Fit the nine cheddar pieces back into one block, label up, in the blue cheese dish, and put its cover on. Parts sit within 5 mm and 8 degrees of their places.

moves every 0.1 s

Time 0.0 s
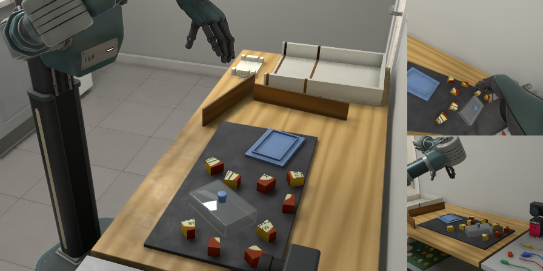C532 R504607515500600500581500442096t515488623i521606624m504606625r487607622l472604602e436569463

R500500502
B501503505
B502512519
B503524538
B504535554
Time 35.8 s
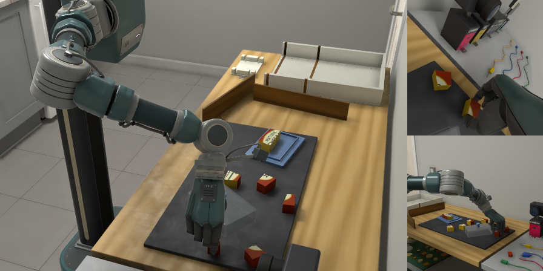C532 R507681434500600500489500401015t515525625i515566625m506544573r490540565l479539559e432601463

R502478505499502500500t501512497m500500497l501500497
R506472510499505500500t501514497i501488497m500500497r500500497
R514470521500511500500t501513497i501488497m500500497r500500497l501501497
R521473531500517501500m500500497r500500497
R530482543500523500500
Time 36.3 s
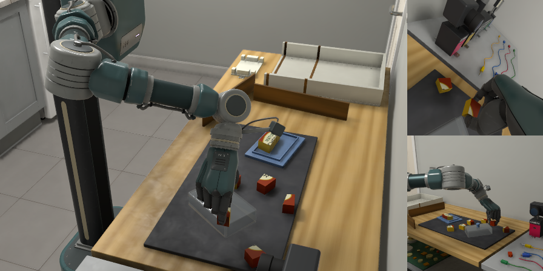C532 R514668444500600500470500405014t515526624i515566626m506544568r490540561l480540555e438597464

R534492551500527500500m500500497r500500497l500500498e561494518
R535498555500529500500
R534498557500530500500
R531500558500530501500m500500497r500501498l500501498e556507532
R529500558500530500500e554500537
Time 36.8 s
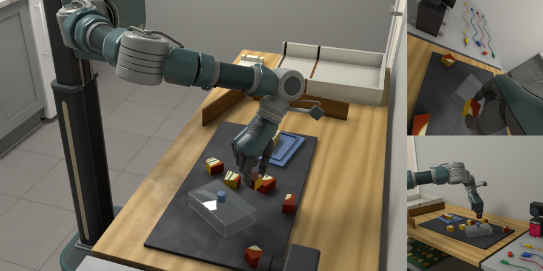C532 R532667474500600500426500433014t515526624i515566626m506544564r491540558l479540552e470597477

R528499559500530500500e550497541
R526498560500530500500m500501499r499501499l500501499e544497543
R523500561500529500500e538503542
R521499562500529499500e533509539
R518499563500529499500r500502499
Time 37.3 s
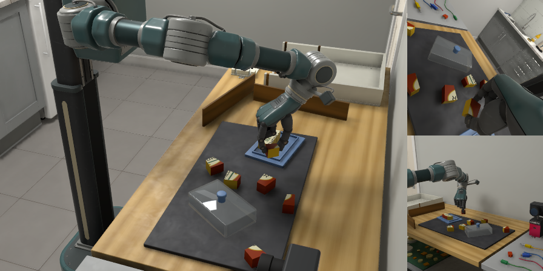C532 R545667506500600499402500482014t515526624i515566626m506545563r490541557l478541551e492597499

R516499563500529499500
R515500564500529500500
R514500563501528500500
R511502558501526499500
R508504549500522499500
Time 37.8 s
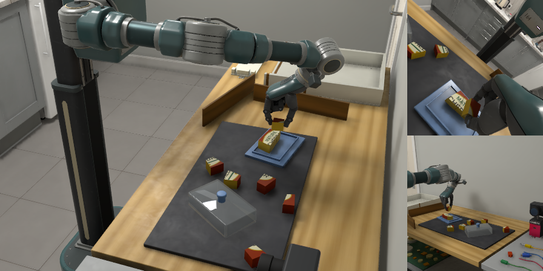C532 R552668538500600500405500531014t515526624i515566626m506545563r490543556l478541551e501603514

R506507539500517500500
R505508529500513500500
R502509519500508499500
R500508510500504499500
hold
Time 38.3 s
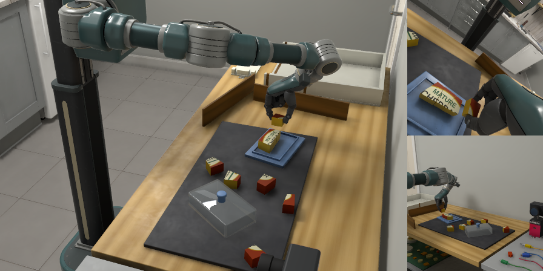C532 R554672549499600499412500547014t515526624i515566626m506545563r490543556l478541551e503607520

R499501501
hold
hold
R499501500501500500500
R498504500502499500500
R498507500
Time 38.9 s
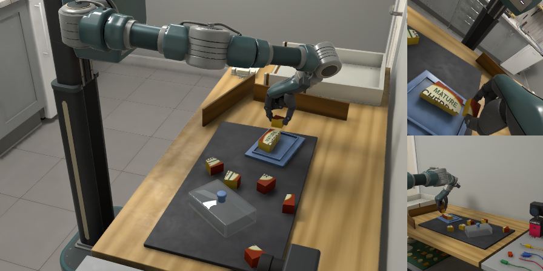C532 R554673549500600502411499546014t515526624i515566626m506545563r490543556l478541551e503608520

R498508500
R498510500
R498511500
R498511500
R498509501
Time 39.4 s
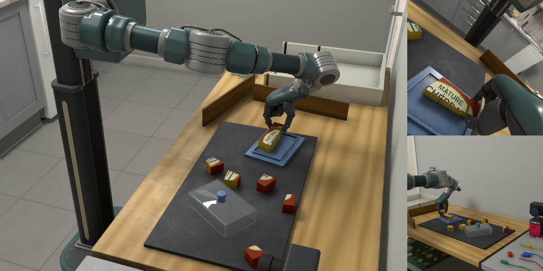C532 R554679548499600502411499546014t515526624i515566626m506545563r490543556l478541551e503611520

R499506501
R499503501
R499501501
hold
hold
Rt500506499i501493499
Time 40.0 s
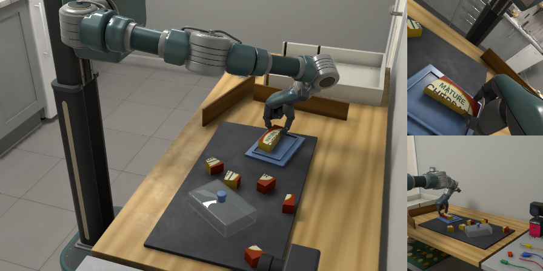C532 R554681548500600502411499546015t515526624i515566626m506545563r490543556l478541551e503612521

R499500501t501500500i500499500
Rt500499500i500501500
Rt500498500i500501500
Rt500498500i500502500
Rt500497500i500503500
R499495502t500493500i500509500m500499504r500500503l500500502
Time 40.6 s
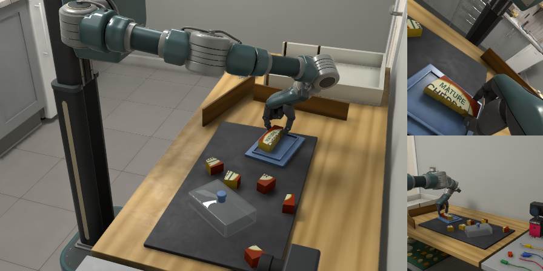C532 R554681548500600501411499546020t515522625i515570626m506545563r490543556l478542551e503612521

R498488501t500492500i500510500m500498507r500499504l500499503
R498480499t500494500m500498508r500498507l501498506
R497475495m500500506
R494479482500502500500m500501504r500500503l500500503
R491485467500503500500m500501503r500500502l500500502
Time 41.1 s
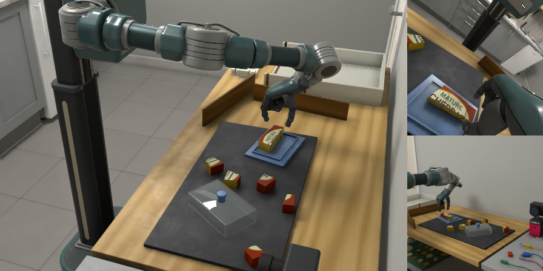C532 R553671545500600501412499547031t515515625i515579626m506543572r490541563l479540557e501607515

R488493454500504500500r500500502l500500502e485491469
R486497447500505500500
R485499445499505500500
R485499445499505500500r500499501
R485501446499505500500
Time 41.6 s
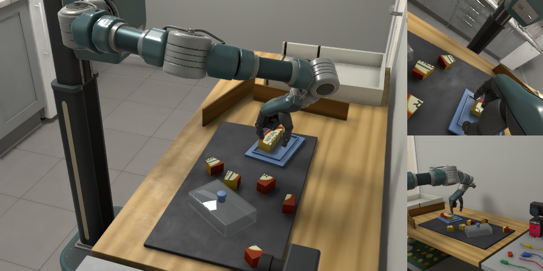C532 R546670517500600501416500554031t515515625i515579626m506544574r490541565l479540559e491604498

R485503446500504500500l500499501
R487506452500504500500
R489508460499504500500
R491510470
R493511478499502500500
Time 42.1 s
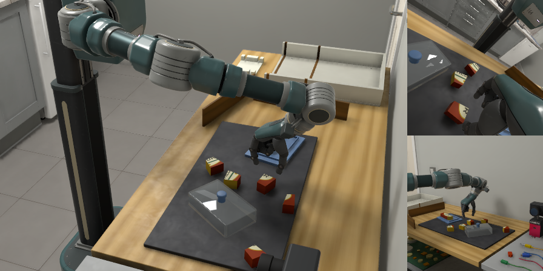C532 R540674492501600501420500560031t515515625i515579626m506544574r490540566l478539560e485606490

R495511487
R498508495
R499504500
hold
hold
hold
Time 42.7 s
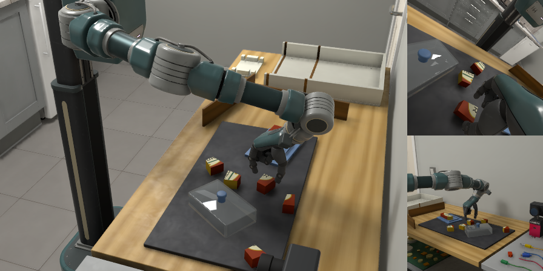C532 R540677489501600501421500561031t515515625i515579626m506544574r490540566l478539560e485609490

R499506502t500505500i500493500
R499513504499499500500
R499515504t500505500i500493500
R499511502t500505500i500492500
R499506501t500505500i500492500
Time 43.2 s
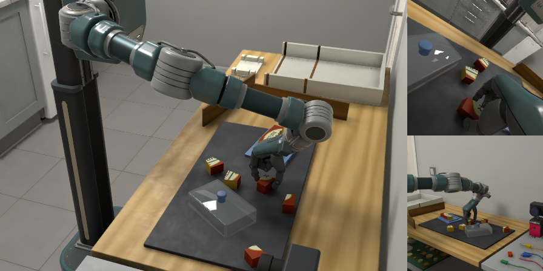C532 R540683489500600500420500560020t515521625i515569626m506544574r490540566l478539560e486612491

Rt500505500i501492500
Rt500505499i501491499
Rt500503499i501495498
Rt500507498i501492497m500500499r500500499l501501499
R499498501t501512497i501489496m500500497r500500497l501500497
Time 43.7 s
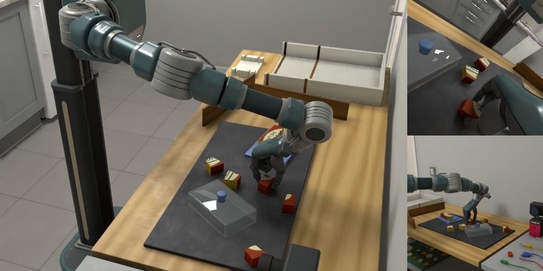C532 R540683489501600500420501560016t515523624i515564625m506544574r490540565l479539559e486612492

R499494501t501514497i501488497
R499488503500499500500m500500497r500500497l501500497
R501483508500495500500i502488497m500500497r500500497l501500497
R504480514500488500500m500500497r500500497
R508480522499480500500
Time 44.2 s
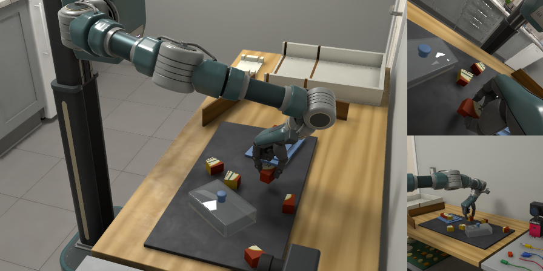C532 R541677492501600500415501553015t515524624i515564626m507544569r491540561l480539555e487608492

R511484530499474501500m500500497r500500497l500500498
R513488535500468501500e520489528
R514492538500464501500
R515495539500463500500m500500497r499501498l500501499
R515499540500463500500
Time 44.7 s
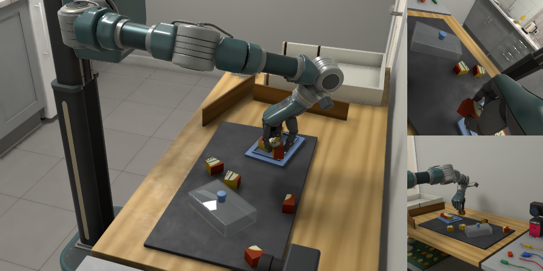C532 R549672512500600500400500490015t515524624i515564626m507544565r490540558l479540553e496603505

R515499539500463500500
R515499539500463500500m500501498r500501499l500501499
R515499540500464500500
R515499539500464500500
R513499535500467500500t502512498r500502499l500501499
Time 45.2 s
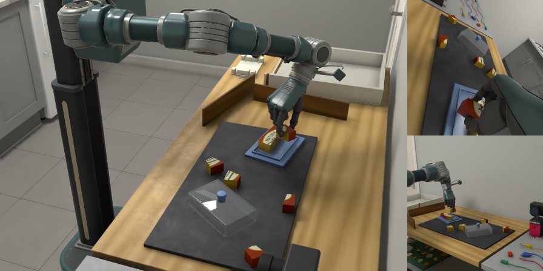C532 R557671532500600500428500430016t515524624i515564626m507545563r490541557l478541551e503599520

R511499530500472500500
R509500525500477500500
R507501520500482500500
R505501513500488499500e502505505
R502501508500493499500e502507502
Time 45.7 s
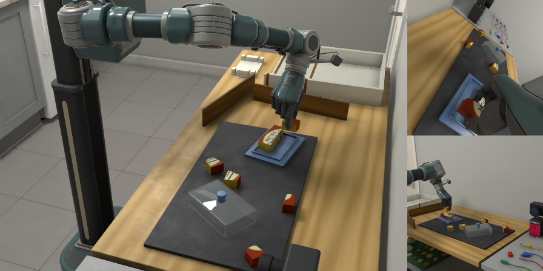C532 R562672542500600500456500410016t516524624i515564626m507545562r490543556l478542551e505598526

R500502504500497500500
hold
R499499501
hold
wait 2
R499502499501499500500
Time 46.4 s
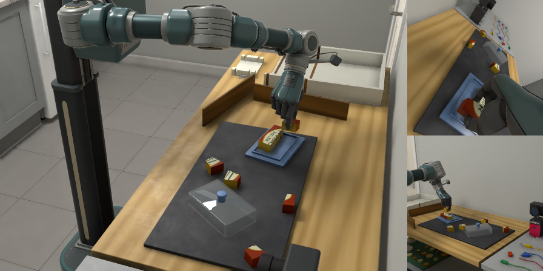C532 R562672543500600500457500410016t516524624i515564626m507545562r490543556l478542551e505599527

R498505498
R498507499501499501500
R499508500
R498510502500500500500
R496512503
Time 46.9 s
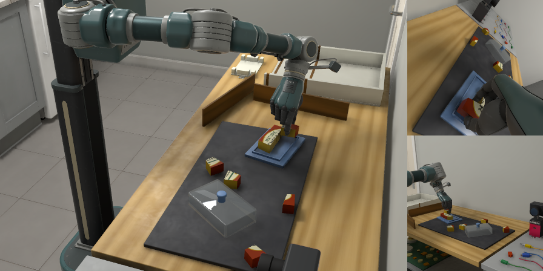C532 R561677542499600501458501409016t516524624i515564626m507545562r490543556l478542551e505601526

R497510502
R499507501
R499505501
R499504502
R499502502
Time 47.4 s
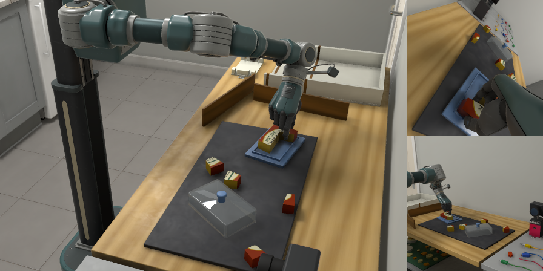C532 R561681542499600501458501409016t516524624i515564626m507545562r490543556l478542551e505604526

R500501501
hold
R499500501
hold
hold
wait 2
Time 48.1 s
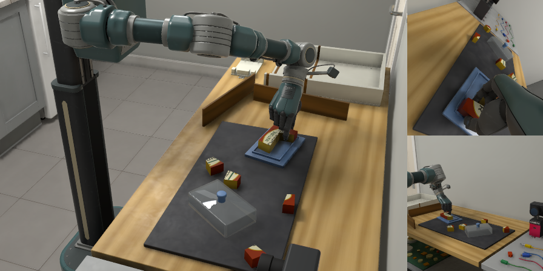C532 R561681543499600501458501409016t516524624i515564626m507545562r490543556l478542551e505604527

Re498510496
Re499512497
R499500500
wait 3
R499500501t500506499i501494499
Rt500499500i500499500
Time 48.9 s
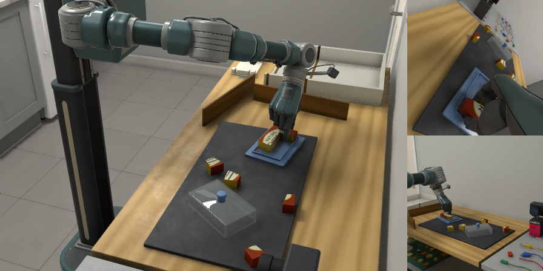C532 R561681542499600501458501409016t516523624i515564626m507545562r490543556l478542551e505607525

R499501501i500501500
Rt500498500i500501500
Rt500498500i500502500
R499498501t500497500i500503500
R499493501t500493500i500511500m500499504r500500503l500499503
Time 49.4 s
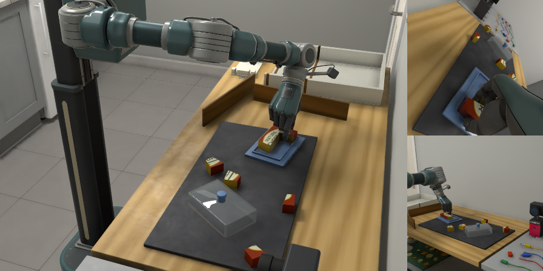C532 R561681542499600501458501409022t516520625i515568626m507545563r490543556l478542551e505607525

R499487501t500493500i500511500m500499506r500499504
R499479500t500496500r500498507l501498506
R496472497t499500500i500503499m499500506l500499504
R488472487501500502500m499500506r500500504l500500503
R478478475502500503500r500500502l500500502
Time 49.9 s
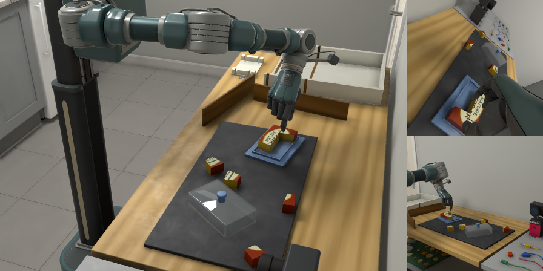C532 R557669539498600502458501409030t515515625i515577625m506544572r490541563l478540557e503600520

R469488462502500505500m500500503r500500502
R462496454502500506500e476481456
R459500451502500507500r500500502l501500501e472481457
R459500451503500506500r500499501e469488457
R459503452503500506500
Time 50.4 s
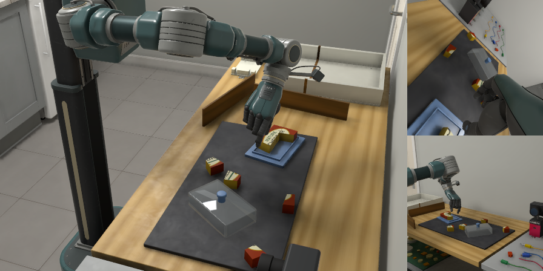C532 R537668514488599507459501409030t515516625i515578625m506544574r490540566l479540559e489591497

R460505453502500506500l500499501
R464509458502500506500
R470511465502500505500
R477514474501500504500
R483515482500500503500
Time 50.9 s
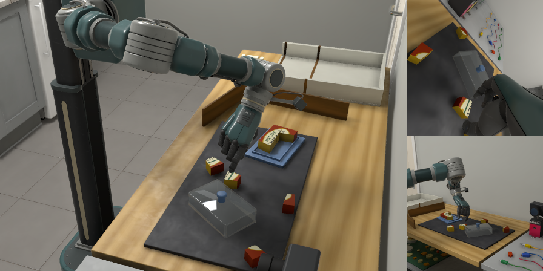C532 R521674494480597510459501409030t515516625i515578625m506544574r490540566l479539560e474592481

R490513490500500502500
R495510496
R498505499
hold
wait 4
R501499502
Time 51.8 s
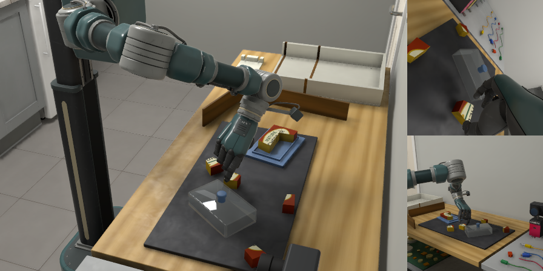C532 R519677492478597510459500409030t515516625i515578625m506544574r490540566l479539560e472595479

hold
hold
hold
R499506502t500503500i500498500
R499513502t500505500i500496500
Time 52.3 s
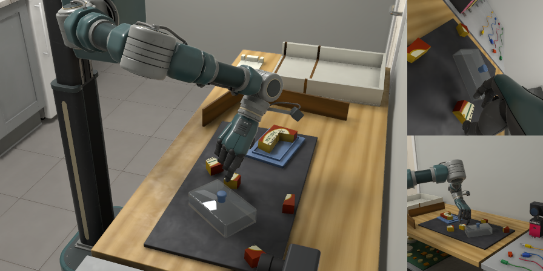C532 R519678492479597510459500409029t515516625i515577625m506544574r490540566l479539560e473595480

R499515502t500505500i500496500
R499511501t500505500i500496500
R499506501t500505500i499496500
Rt500505500i499496500
Rt500505500i500496500
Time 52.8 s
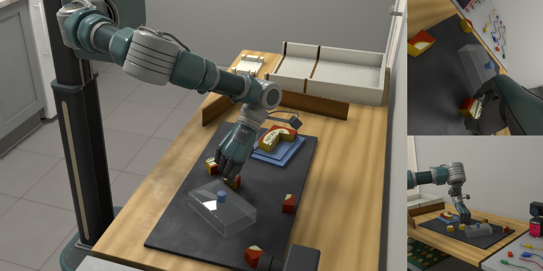C532 R519683492478597510459500409019t515523625i515572625m506544574r490540566l479539560e474598480

Rt500505500i500495500
Rt500503499i500497499
R500498501t501507498i501493498m500500498r500501498l500501498
R500494501t501510497i502490498m500500497r500500497l501500497
R500489502m500500497l501501497
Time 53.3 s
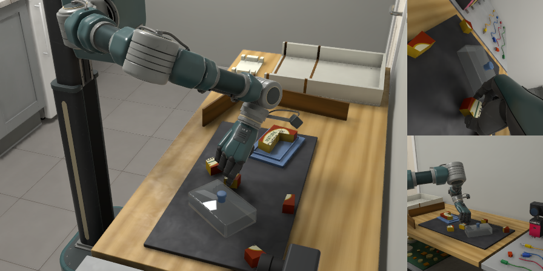C532 R520682492479597510459500409016t515526624i515570625m506544572r490540564l479539558e474598480

R503484506t501510498i501490498m500500497r500500497l501501497
R508480511i501489498m500500497r500500497
R517480519500502501500t501510498m500500497l500500498e516491514
R525483526500503501500m500500497r500500497l500500498
R532488533499503500500t501511497m500500497l500500498
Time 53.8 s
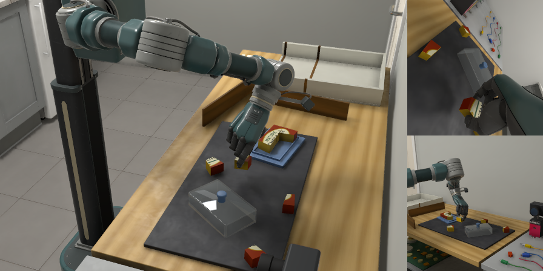C532 R526673499478597511457500410016t515526624i516570625m506544568r491540560l479540554e480593485

R535493537499503500500m500500497r500501497l500501498
R537496539500503500500
R536498539500503500500m500500497l500501498
R532500535500503500500m500501498r499501499e529503545
R528500531500503499500e525502543
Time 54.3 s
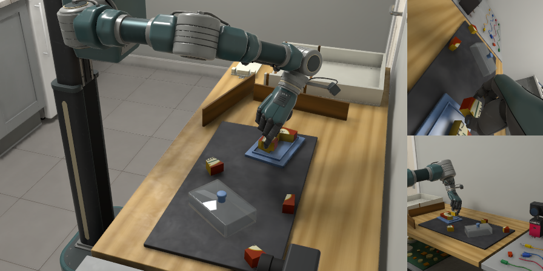C532 R547672520478597512451499413016t515526624i516570625m506544563r490541557l479541551e496597506

R523498524500502499500
R517500519500502499500i501489497r500501499
R511501513
R506502508
R503501504
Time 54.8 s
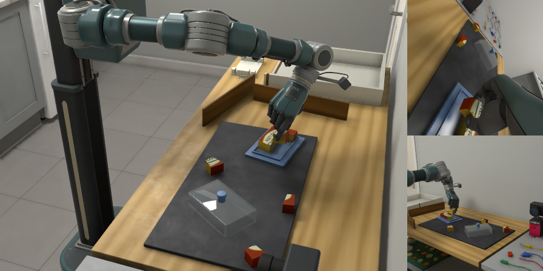C532 R554672528479597512449500414016t515526624i515570625m506545563r490542556l478541551e502599519

hold
hold
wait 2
R499501502500501502500
R500504503499501504500
R500507503499501504500
